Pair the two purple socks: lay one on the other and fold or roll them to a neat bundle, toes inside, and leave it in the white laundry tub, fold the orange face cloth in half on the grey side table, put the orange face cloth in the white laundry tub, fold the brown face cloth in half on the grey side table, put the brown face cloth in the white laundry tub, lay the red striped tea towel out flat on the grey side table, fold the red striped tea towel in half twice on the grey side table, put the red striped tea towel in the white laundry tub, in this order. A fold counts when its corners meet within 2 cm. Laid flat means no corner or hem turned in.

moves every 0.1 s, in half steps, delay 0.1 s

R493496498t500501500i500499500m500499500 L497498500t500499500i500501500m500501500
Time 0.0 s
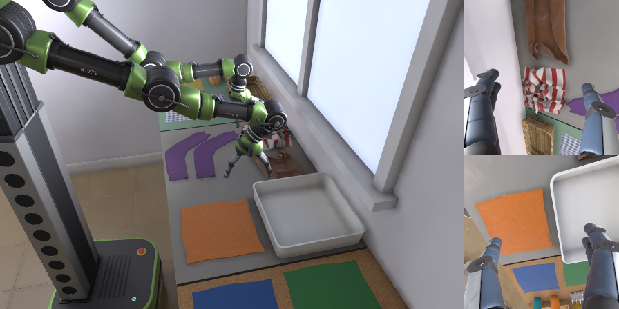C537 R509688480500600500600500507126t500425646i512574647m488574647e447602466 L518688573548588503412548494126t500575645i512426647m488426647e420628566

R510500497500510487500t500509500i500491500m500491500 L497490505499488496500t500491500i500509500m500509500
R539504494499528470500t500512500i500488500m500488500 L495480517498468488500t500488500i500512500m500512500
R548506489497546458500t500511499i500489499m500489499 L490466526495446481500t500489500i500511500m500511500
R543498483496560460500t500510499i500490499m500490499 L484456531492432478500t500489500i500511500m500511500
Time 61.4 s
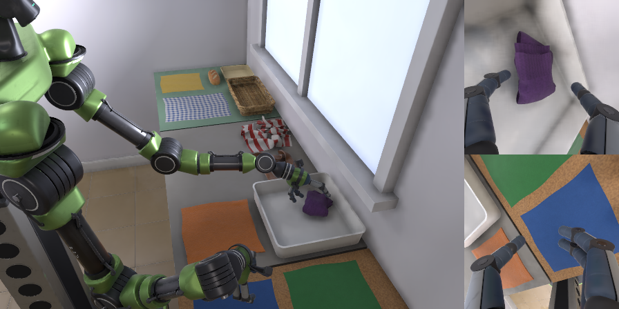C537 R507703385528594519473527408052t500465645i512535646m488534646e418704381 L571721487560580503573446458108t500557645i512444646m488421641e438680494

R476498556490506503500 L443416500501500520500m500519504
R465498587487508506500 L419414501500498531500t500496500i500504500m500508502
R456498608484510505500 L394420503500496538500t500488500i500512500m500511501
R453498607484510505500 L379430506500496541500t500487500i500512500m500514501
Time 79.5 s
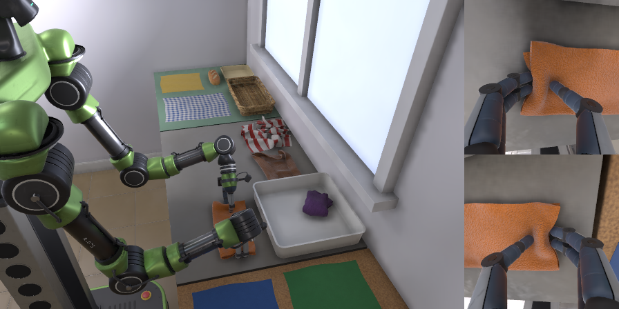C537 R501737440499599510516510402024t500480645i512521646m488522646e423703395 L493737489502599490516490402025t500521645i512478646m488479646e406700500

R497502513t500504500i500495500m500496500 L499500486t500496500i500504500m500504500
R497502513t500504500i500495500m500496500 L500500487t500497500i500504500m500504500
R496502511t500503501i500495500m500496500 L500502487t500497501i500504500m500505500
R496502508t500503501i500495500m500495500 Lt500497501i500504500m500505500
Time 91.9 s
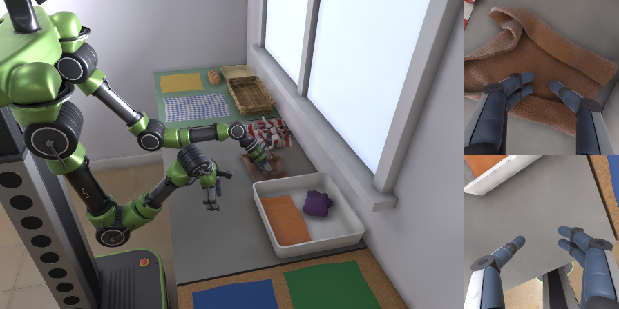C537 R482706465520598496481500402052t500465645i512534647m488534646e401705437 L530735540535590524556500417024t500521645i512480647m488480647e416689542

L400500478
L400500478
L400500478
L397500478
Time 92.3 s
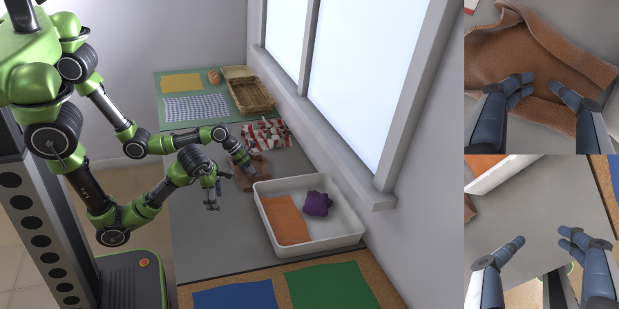C537 R482706465520598496481500402052t500465645i512534647m488534646e402705437 L513735536535590524556500417024t500521645i512480647m488480647e400698541

L398498479
L400498478
L408496479m500500499
L416496483
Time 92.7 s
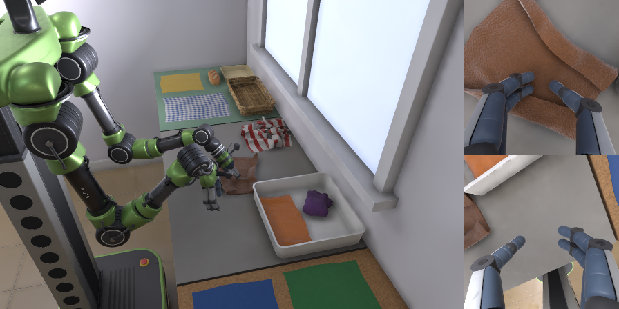C537 R482706465520598496481500402052t500465645i512534647m488534646e402705437 L496735533535590524556500417024t500521645i512480647m488480647e384704540

L426494485
L432494486m500500501
L433494485m500500501
L432494486
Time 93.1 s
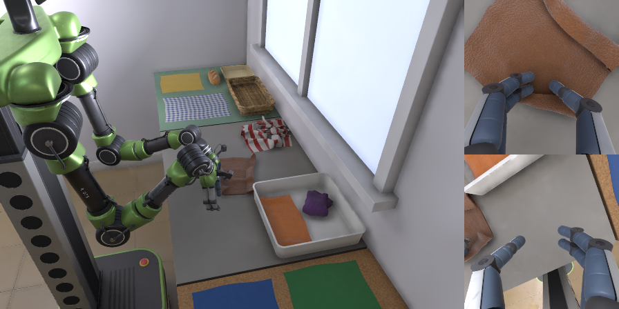C537 R482706465520598496481500402052t500465645i512534647m488534646e402705437 L484734530535591524556500417024t500521645i512480647m488480647e373706540

L428492484
L424488482
L419484483
L419480486
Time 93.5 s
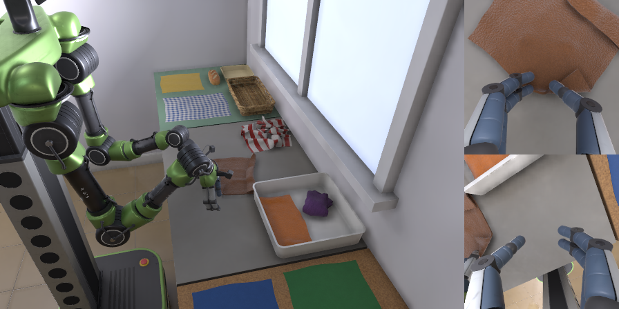C537 R482706465520598496481500402052t500465645i512534647m488534646e402705437 L472733527535591524556500417024t500521645i512480647m488480647e362707541

L430464500
L448444519498500504500
L477416547497500505500
L499398568496500508500
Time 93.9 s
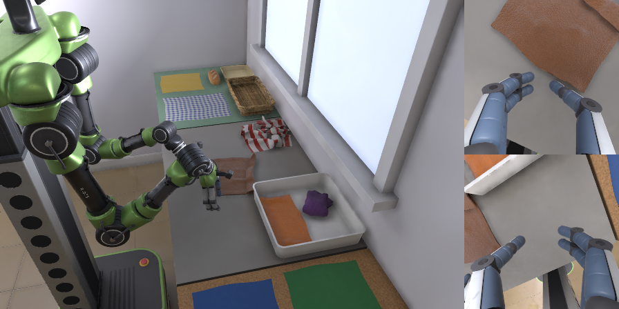C537 R482706465520598496481500402052t500465645i512534647m488534646e402705437 L461726528535591523556500417024t500521645i512480647m488480647e353707543

L511402571
L512418562497498505500
L507450541
hold
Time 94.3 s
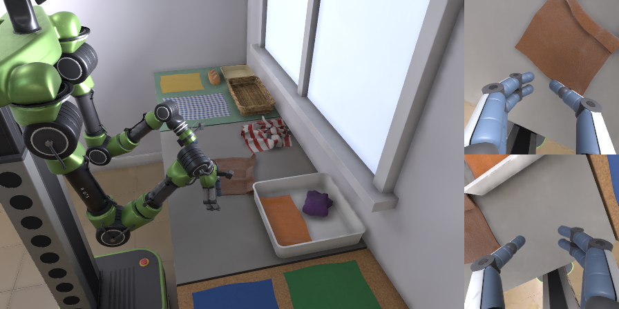C537 R482706465520598496481500402052t500465645i512534647m488534646e402705437 L462711539532592521557499418024t500521645i512480647m488480647e361707542

L499492506501500502500
hold
hold
hold
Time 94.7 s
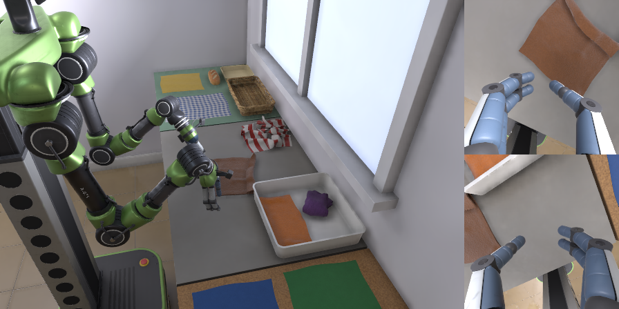C537 R482706465520598496481500402052t500465645i512534647m488534646e402705437 L463709540531593521557500418024t500521645i512480647m488480647e365707542

L547508498493500511500
L597518496485500523500
L640524495478500530500
L648528496477500532500
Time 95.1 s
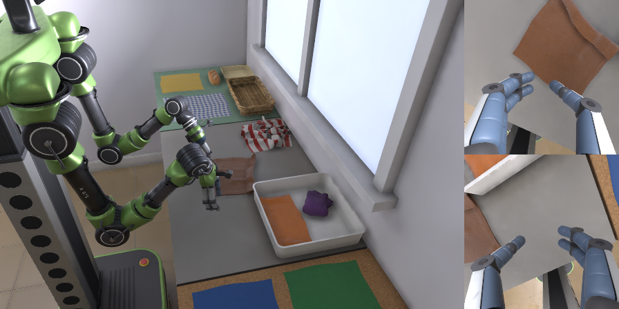C537 R482705465520598496481500402052t500465645i512534647m488534646e402705437 L472711540524596517557500418024t500521645i512480647m488480647e373706542

L637534494480500526500
L616542494485500520500
L593556494490500510500
L574568496495500504500
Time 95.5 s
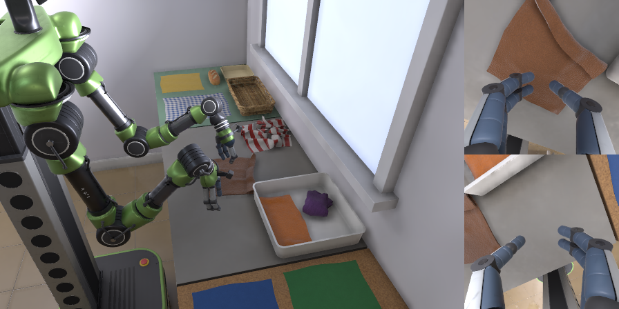C537 R482706465520598496481500402052t500465645i512534647m488534646e402705437 L494718538508599506557501418024t500521645i512480647m488480647e399699544

L557574497
L542570497
L526558497
L514546499
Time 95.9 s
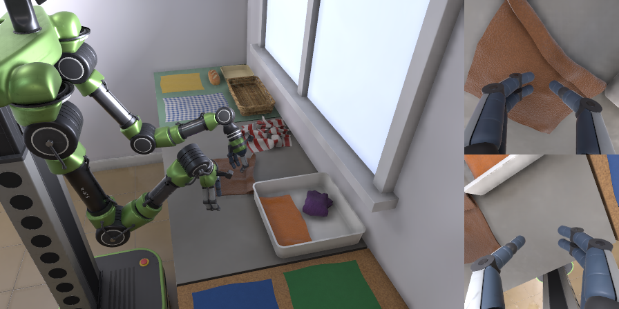C537 R482706465520598496481500402052t500465645i512534647m488534646e401705437 L504730538506600505557501418024t500521645i512480647m488480647e406695545

L511530501
L518516503
L534504504
L548498505
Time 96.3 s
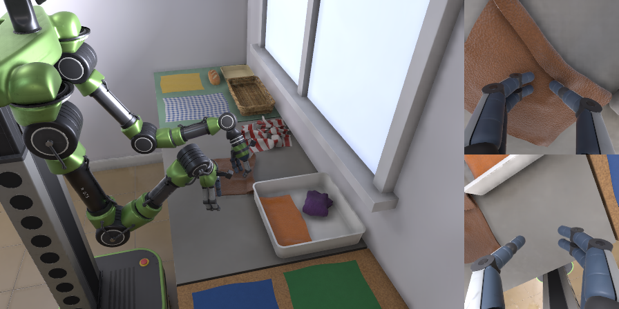C537 R482706465520598496481500402052t500465645i512534647m488534646e402705437 L507735538507600505557500418024t500521645i512480647m488480647e407694544

L561494505
L568492507
L573486508
L574482509
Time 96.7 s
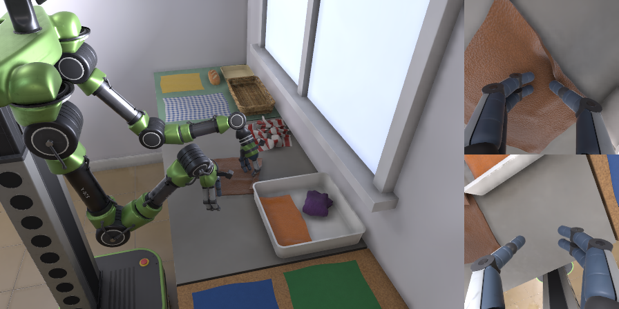C537 R482706465520598496481500402052t500465645i512534647m488534646e402705437 L517735539507600505557500418024t500521645i512480647m488480647e416689545

L570478510
R495500504500502500500 L557474516t500504500i500496500m500496500
R492502512 L515468534500498497500t500512500i500488500m500488500
R486506521500504500500 L466462553t500514500i500486500m500486500
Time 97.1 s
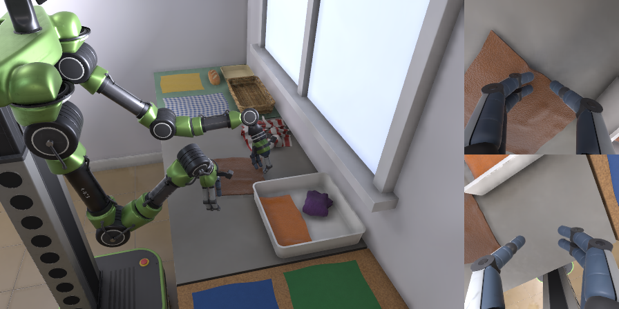C537 R482706466520598496480500402052t500465645i512534647m488534646e401705437 L529731541507600505557500418028t500523645i512478647m488478647e427679546

R481508528500504500500 L420460570500496497500
R478508533500506500500 L395458580502494499500
R478508536 L383458584502494499500
R479510538500506500500 L380458587503494500500
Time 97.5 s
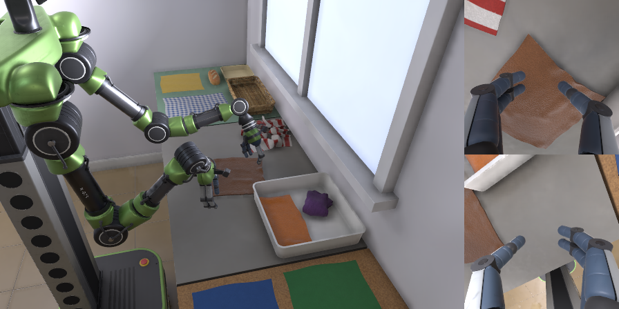C537 R479707470520598495478500403052t500465645i512534647m488534646e399706438 L517725553509599506559500419053t500535645i512466647m488466647e420686550

R479510535 L380460587502494499500
R479510535502506499500 L380458587
R479510535502506499500 L377458587501494502500
R479510535502506499500 L382458583501494502500
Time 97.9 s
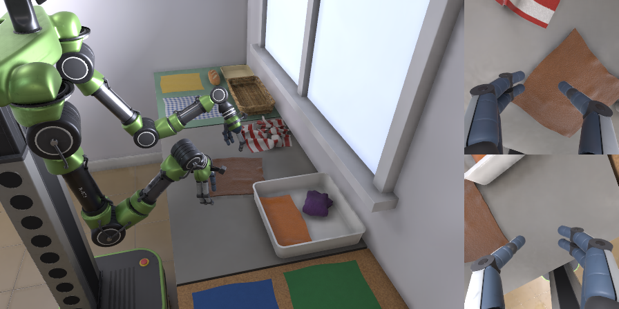C537 R476709476520598495475500403052t500465645i512534647m488534646e396706438 L497718567510599507561499421053t500536645i512466647m488466647e406695554

R481508528500504500500 L399466572
R486506521 L422474556501496502500
R492504512500502500500 L452484533501498502500
hold
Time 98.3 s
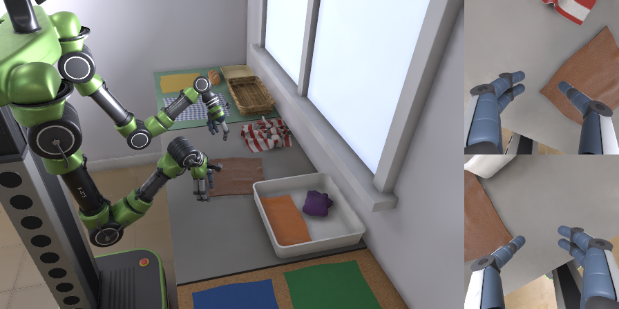C537 R474710481520598494472500404052t500465645i512534647m488534646e394706438 L481712579510599507564500423053t500536645i512466647m488465647e396699557

L491496502
hold
L497498500
hold
R499508518503512503500 L494508489500494500500
R505528550505534509500 L488526469498484501500
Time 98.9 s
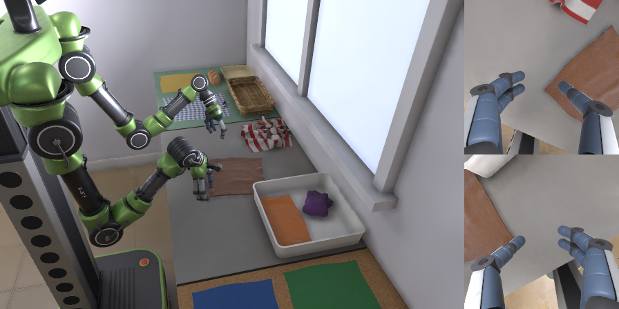C537 R473711481520598494472500404052t500465645i512534647m488534646e394706438 L480712580509599508564500423053t500536645i512466647m488465647e395699558

R509546581510550515500 L480542450497478503500
R511556599511554517500 L478552441493476503500
R511556602515544516500 L476554439488482504500
R510554598517528515500 L476552442485488504500
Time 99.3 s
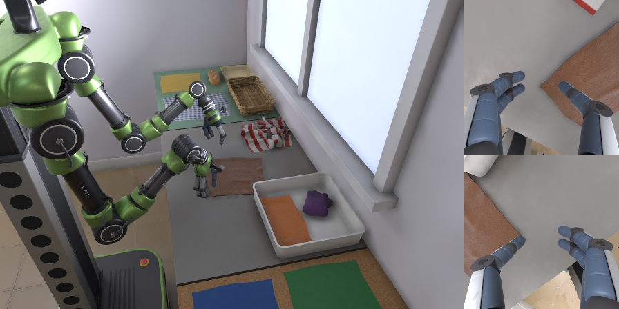C537 R475717492511599494451501413052t500465645i512534647m488534646e396706441 L477718574507600507571500430053t500536645i512466647m488465647e390702553

R507546582516516510500 L478544451485494504500
R505536560513506507500 L484532461487498503500
R503522539510502502500 L490518475491500502500
hold
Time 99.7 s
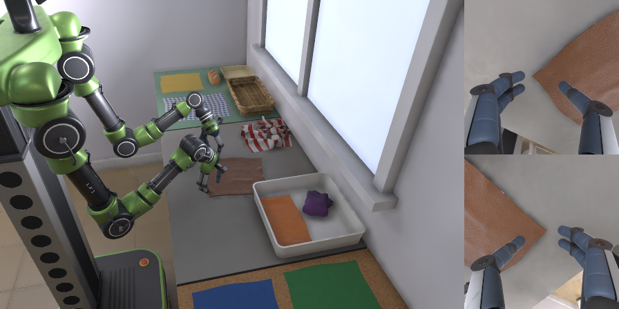C537 R476725507504600501440503420052t500465645i512534647m488534646e400705445 L474725565504600499575496434053t500536645i512466647m488465647e383704550

L496502495497500500500
L499500498
hold
hold
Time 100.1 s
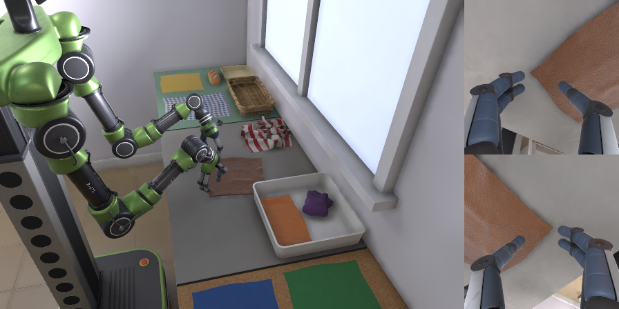C537 R476727509503600504439505421052t500465645i512534647m488534646e400705445 L473727563504600497575495434053t500536645i512466647m488465647e382704550

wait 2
R499520498500506500500 L499520498
R499540498500510500500 L499540498
R497554500500512500500 L497552500
R497550500500510500500 L497548500
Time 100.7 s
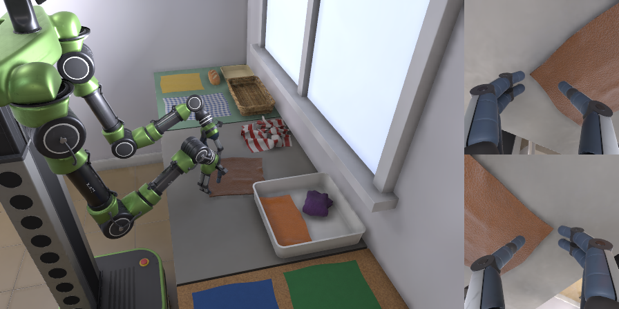C537 R476729509503600504438505422052t500465645i512534647m488534646e399705445 L473730563504600497575495434053t500536645i512466647m488465647e382704549

R497536500 L497536500
R499524498502504499500 L499524498
R499512498 L499512498
Rt500504500i500495500m500496500 Lt500496500i500505500m500505500
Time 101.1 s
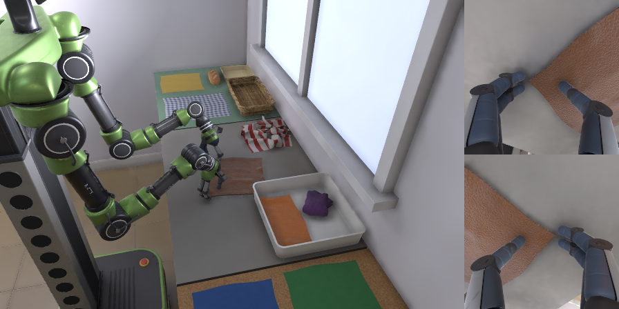C537 R476736509503600504434505425052t500465645i512534647m488534646e397706443 L473737563504600497575495434053t500536645i512466647m488465647e380705549

R501504502t500505500m500495500 L502504496t500495500
R504504505t500505500i500495500m500495500 L505504493t500495500i500505500m500505500
R506504508t500505500i500495500m500495500 L508504491t500495500i500506500m500506500
R508504509t500505500i500495500m500495500 L508504491t500495500
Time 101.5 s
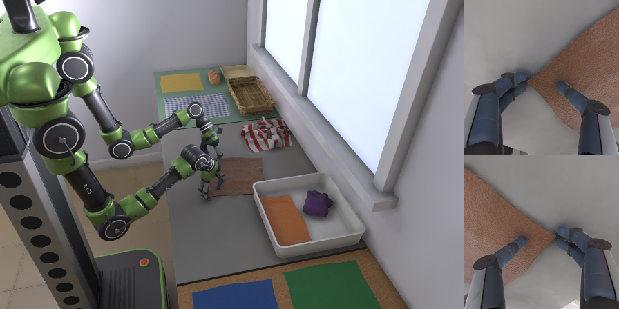C537 R477737510504600504434505425045t500469645i512532647m488530647e397706443 L474737563504600497575495434046t500531645i512469647m488469647e380705549

R508504509t500505500i500495500m500495500 L508502491t500495500i500506500m500505500
R508502509t500505500i500495500m500495500 L508502491t500495500i500506500m500505500
R508502509t500505500i500495500m500495500 L510502490t500495500i500505500m500505500
R506502508t500505500i500495500m500495500 L508502488t500495500i500505500m500505500
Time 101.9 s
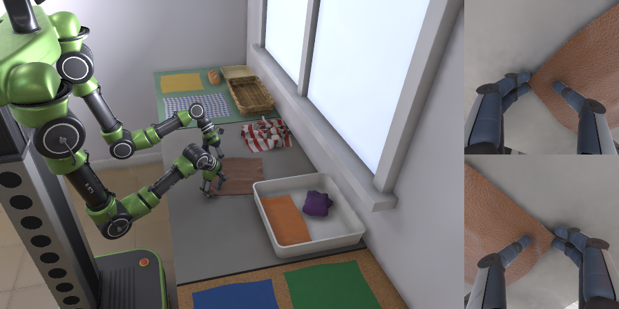C537 R478737511504600504434505425034t500475645i512528646m488525646e399705445 L475737562504600497575495434034t500525645i512475647m488473647e381704549

R506502508t500504500i500495500m500495500 L507502489t500495500i500505500m500505500
R506502508t500504500i500496500m500495500 L507502489t500496500i500505500m500505500
R506502508t500504500i500496500m500495500 L508502491t500496500i500505500m500505500
R506502508t500504500i500496500m500496500 L508502491t500496500i500505500m500505500
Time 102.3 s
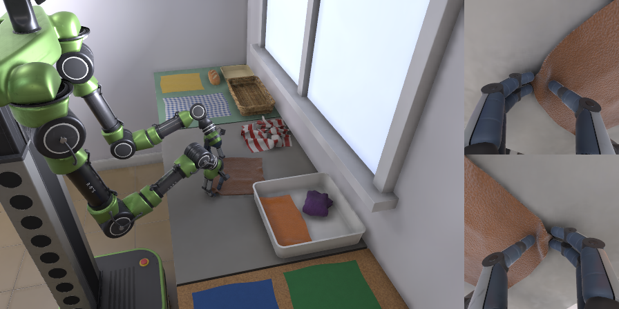C537 R479737512504600504434505425023t500481645i512523646m488520646e400705446 L476737561504600497575495434024t500519645i512480647m488478647e382704548

R506502508t500503500i500496500m500496500 L508502491t500496500i500505500m500505500
R506502508t500503501i500496501m500496501 L508502491t500497501i500505500m500505500
R505500506t500503501i500496500m500496500 Lt500497501i500505500m500505500
Rt500503501i500496500m500495500 Lt500497501i500505500m500505500
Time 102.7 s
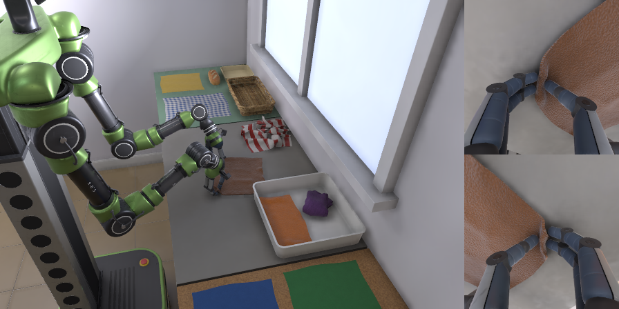C537 R480737514504600504434506425012t500487645i512518646m488514647e401705447 L478737559504600497575495434010t500512645i512486647m488485646e383704548

Rt500504501i500495500m500495500 Lt500497501i500505500m500505500
R497500500t500504500m500495500 L496498498t500496501i500505500m500505500
R486488496500496500500t500505500i500495500m500494500 L485486497t500495500i500506500m500505500
R474476493498492501500t500501500i500495500m500493499 L472474494t500500499i500507500m500506500
